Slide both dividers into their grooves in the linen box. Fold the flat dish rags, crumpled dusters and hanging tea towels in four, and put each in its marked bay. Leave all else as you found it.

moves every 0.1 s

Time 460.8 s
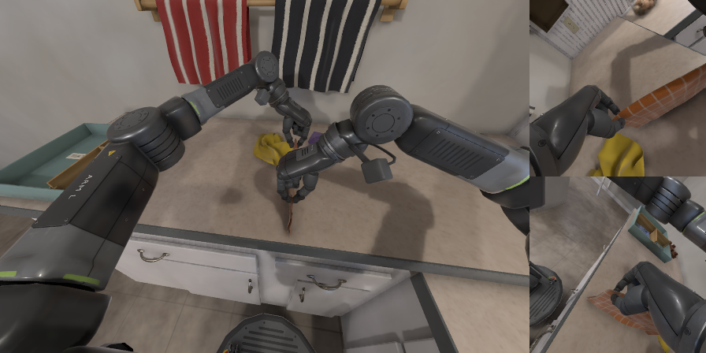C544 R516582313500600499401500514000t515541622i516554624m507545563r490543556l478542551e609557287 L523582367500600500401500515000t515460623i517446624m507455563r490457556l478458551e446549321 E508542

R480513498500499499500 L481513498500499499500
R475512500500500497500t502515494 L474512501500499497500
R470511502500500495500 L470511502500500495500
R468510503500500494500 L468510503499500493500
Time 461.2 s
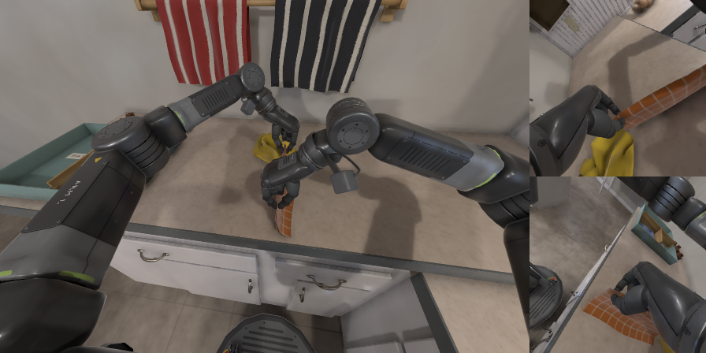C544 R507587313503600499401503513000t515542622i516554624m507545563r490543556l478542551e602556292 L515587367503600500401503514000t515460623i517446624m507455563r490457556l478458551e436554321 E508542

R468510503500500493500 L468510503499500492500
R470511503499500492500 L469511504499500492500
R471513503499500491500 L470513503499500492500e474515494
R471515503499500490500 L472515503498500491500
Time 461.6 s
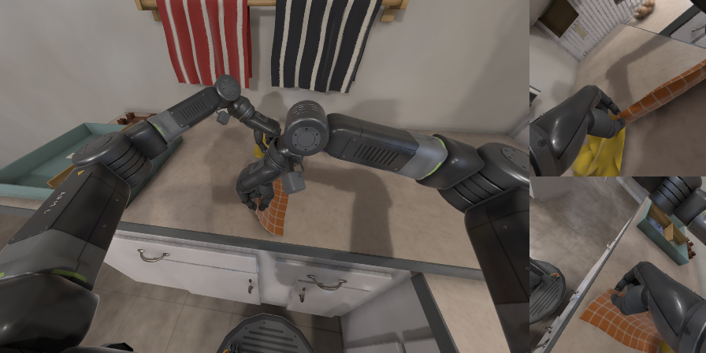C544 R496592315514599497402514513000t515542622i516554624m507545563r490543556l478542551e588554300 L504592369514599499402514514000t515460623i517446624m507455563r490457556l478458551e425560319 E508542

R472516503499500490500 L472516503498500489500
R473517502499500489500 L473518503498500488500
R475519502499500488500 L474519503499500488500
R476518502499500488500i503484493 L477519502499500488500
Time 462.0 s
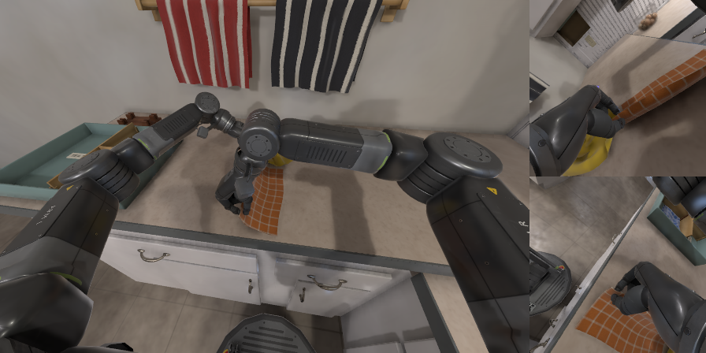C544 R486599316529596495405529513000t515542622i517555624m507545563r490543556l478542551e572552305 L494599370529596496405529513000t515460623i517446624m507455563r490457556l478458551e416569315 E508542

R479517502499500489500 L479517502499500489500
R483514501499500491500e467495502 L483514501498500491500
R488510500500500494500e474497501 L488510501499500493500
R494505499500500497500 L494505500
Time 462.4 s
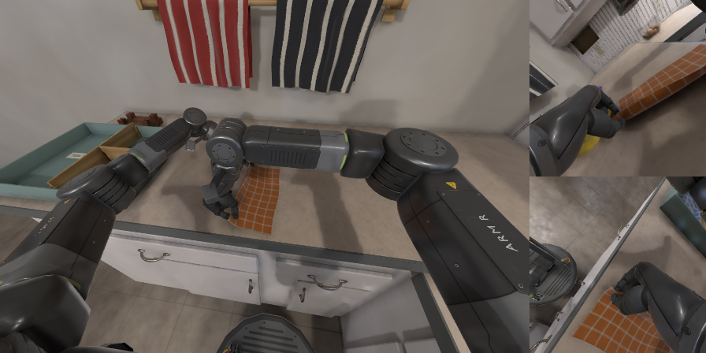C544 R479605317541591494410541512000t516542622i517555624m507545563r490543556l478542551e559551306 L487605371541591495410541512000t515460623i517446624m507455563r490457556l478458551e413576312 E508542

L498501499
hold
R501499499
hold
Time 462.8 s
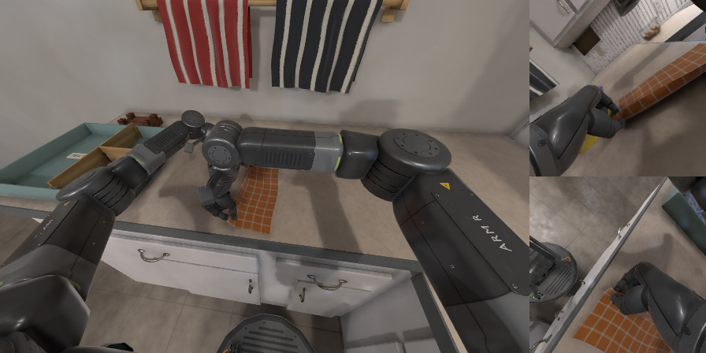C544 R479606317542591494410542512000t516542622i517555624m507545563r490543556l478542551e557552306 L486605372542591495410542512000t515460623i517446624m507455563r490457556l478458551e412577312 E508542

hold
L501499499
L503499499
R502499498
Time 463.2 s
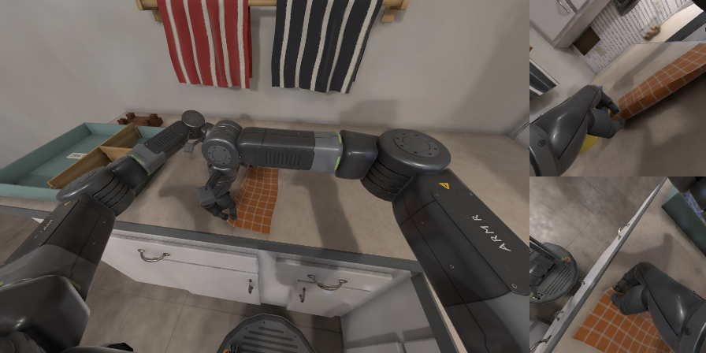C544 R478606317542591494410542512000t516542622i517555624m507545563r490543556l478542551e557552306 L486606372542591495410542512000t515460623i517446624m507455563r490457556l478458551e412577312 E508542

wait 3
Lt502482493i503517493
R501499499t501513495i502485494 Lt502483493i503516493
Rt501510496i501488495 L501499499500501500500t501488496i502511496m500500502r500501502l500501501
R501499499501501499500t501508497i501490496 Lt499498499i499502499m500501506r500502506l501502505
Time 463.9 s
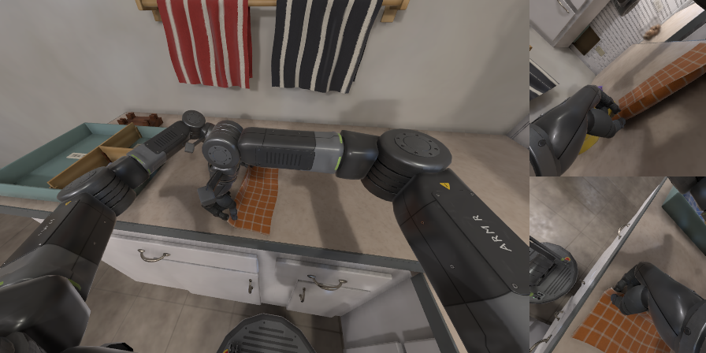C544 R479606317542591494410542512000t516542622i517555624m507545563r490543556l478542551e557552306 L487606372542591495410542513000t516460623i518446625m507455563r490458556l478458551e413577312 E508542

Rt501505498i501493497m500500502r500499502l500499501 L501498498t499506501i498495501m500503509l501502506
R501498499t500497501i500501500m500499507r500499504l501498505 Lt499506501i498495501m499501508
Rt500490502i499508501r500498508l500499506 L500498499t499511501i498490501m499500505r500500502
R500498500i499507501m499499509r500499505l501498507 L500498499t500504500i499496500m500500502r500500502l500500502
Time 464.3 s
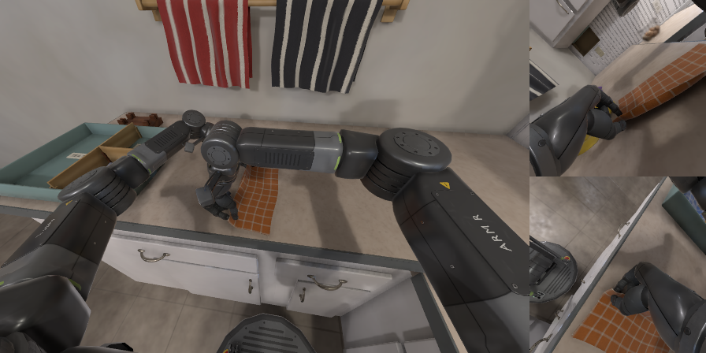C544 R479605317542590494411543513000t515538623i516557624m507543568r490541560l478540555e557551306 L487605371542591494410542513003t515466624i516440626m506457572r490459562l479460557e413577312 E508542

R500498500t500488501i499510501 Lt500506500i499494500m500500502r500500502
Rt500496500i499503500r500500502 L500498499499500500500t500501500i500499500r500500502l500500502
R501497499t500494500i499506500 L500497499t500506500i500494500r500500502
R501497499t500498500i499502500r500500502l500500501 L500496499t500502500i500498500r500500502
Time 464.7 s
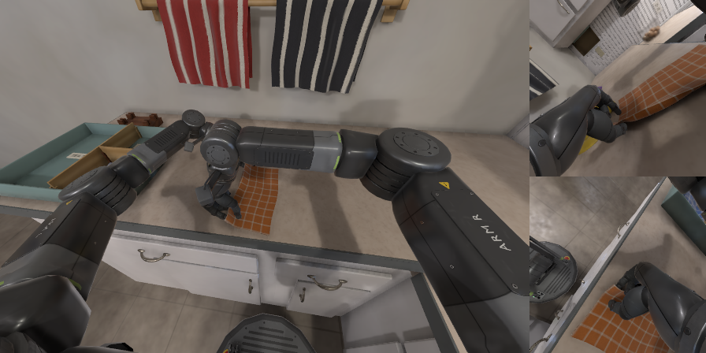C544 R479605317542590494411543513010t515529624i515565625m506543574r490541564l479539559e557551306 L486605372542591493410542513010t515471624i515436626m506457574r490459565l478460559e413576312 E508542

R500495499500500501500t500495500i500505500r500500502 L499494499501500501500t500505500i500495500l500501501
R498492499500500502500 L498491499501500502500
R496485499501500504500 L496485499501500504500e497487502
R495480500501500506500 L495480499501500505500e498483504
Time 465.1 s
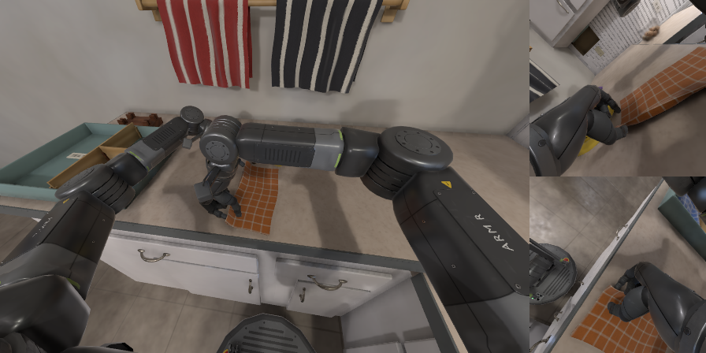C544 R478602317540591494410541513017t515525624i515569625m506543574r490540566l478539560e557550306 L485602372540592494409540513016t515475624i516431626m506457574r490459566l478461560e412574312 E508542

R496479500501500506500e504490499 L495480499501500505500
R497483499501500504500e501489499 L497483499500500505500
R498490498e499492499 L499490499
R499496499500500501500e501497499 L500495499
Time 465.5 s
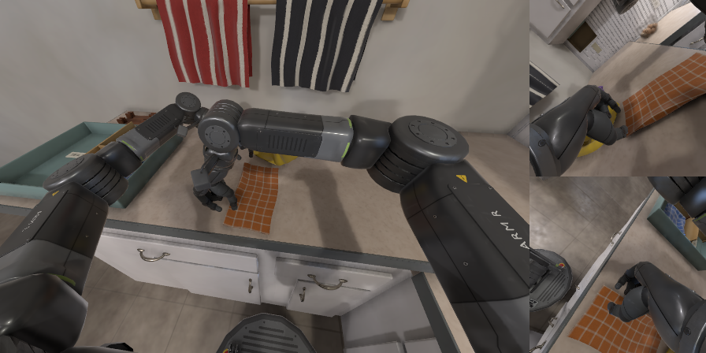C544 R476596318535594496407535514017t515524624i515569625m506543574r490540566l478539560e558546305 L483596372534594495407535513017t515476624i516431626m506457574r490459566l478461560e412569313 E508542

hold
hold
hold
hold
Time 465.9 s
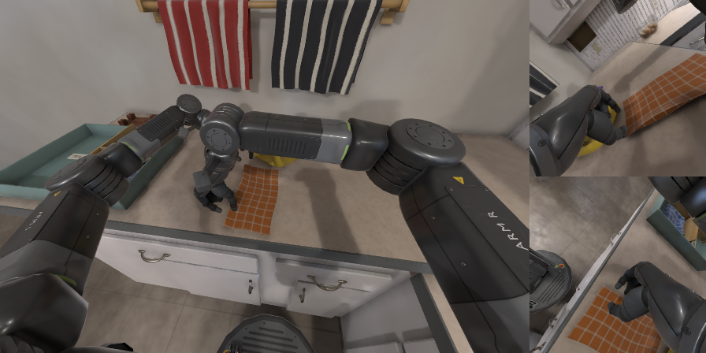C544 R476597318534594495407535513017t515524624i515569625m506543574r490540566l478539560e558547306 L483597372534594494407535513017t515476624i516431626m506457574r490459566l478461560e412569313 E508542

R504496498500502502500t500499500i500501500 L500495499500498502500t500501500i499499500
R508493498500505503500t500497500i500503500 L500493498500496504500t500502500i499498500
R513489499500509505500 L499489497500493506500t500503500i499497500
R516487499499511507500t500497500i499503500 L499487496499490507500t500502500i500498500
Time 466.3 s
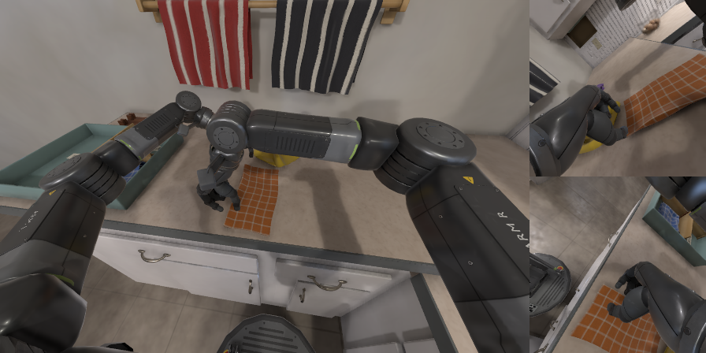C544 R478595318531595493407531519020t515522624i516572625m506543574r490540566l478539560e563547305 L483595372530595496405530509019t515477624i515429626m506457574r490459566l478461560e410567312 E508542

R517486500499513508500t500496500i499503500 L498485496498488508500t500504500i500496500
R518486500499513509500i499503500 L497485496498487508500t500502500i500498500
R519487500499514509500t500496500i500504500 L497487495498487508500t500505500i500495500
R519489500498514508500 L497488495497487507500t500502500i500498500
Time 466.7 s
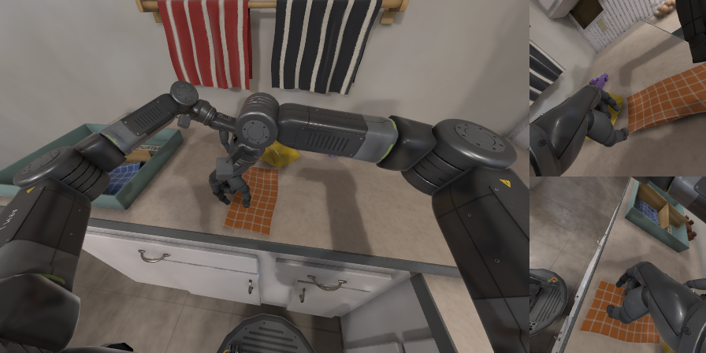C544 R484590318518598488409521535026t515519624i515575625m506543574r490540566l478539560e575547304 L481590371521598497402520492024t514480624i515426626m506457574r490459566l478461560e406562311 E508542

R518492501498515508500t500496500i500504500 L498491494496487505500t501506500i500495500
R518494501499515508500 L498494494496487504500
R518497502499515507500e527500491 L497497493495487502500
R518498502499514507500 L497498493494486501500t500501500
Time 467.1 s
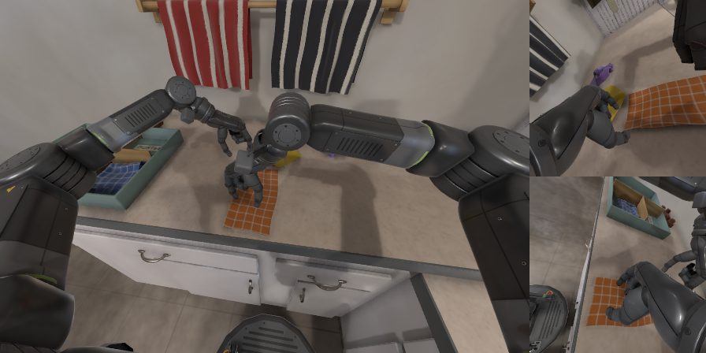C544 R490588319505599484416513552031t515515624i515579625m506543574r490540566l478539560e585548301 L479588369516599495405514474032t515486624i515421626m506457574r490459566l478461560e402559308 E508542

R519499502499514507500 L497499492494485501500e489495493
R519499502499515507500 L497498491494485501500e488492492
R520499503498516507500 L497499490493485501500e488493491
R520499504498515507500 L497499489493484500500e488494491
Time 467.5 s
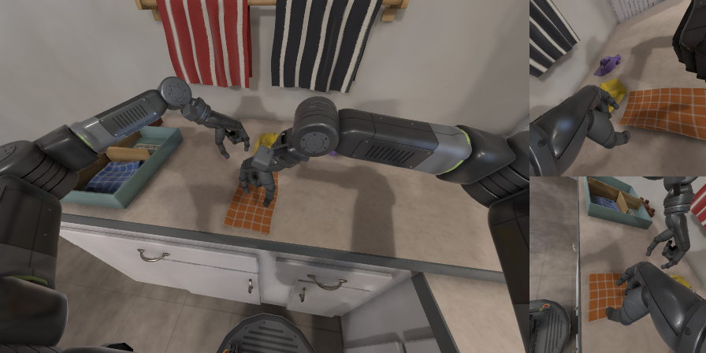C544 R496587320492598482427506568031t515515624i515579625m506543574r490540566l478539560e595548296 L478587366516598489412509454032t515486624i515421626m506457574r490459566l478461560e397556305 E508542

R520499505498515506500 L497498489494484499500
R519500504498515506500 L496499488494484499500
R518499505498515506500 L497499487494484499500
R517499506498515506500 L497499487494483499500
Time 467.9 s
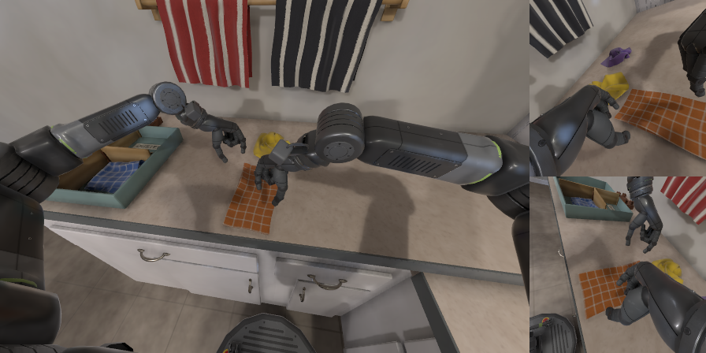C544 R503587322480596482442503581031t515515624i515579625m506543574r490540566l478539560e603550292 L476587361520597485424506435032t515486624i515421626m506457574r490459566l478461560e392554301 E508542

R516500506498516506500 L497499487494483499500
R514500507499516506500 L497499487494484499500
R512499507499515506500 L497499487495484498500
R510499508499515505500 L498499487496485498500
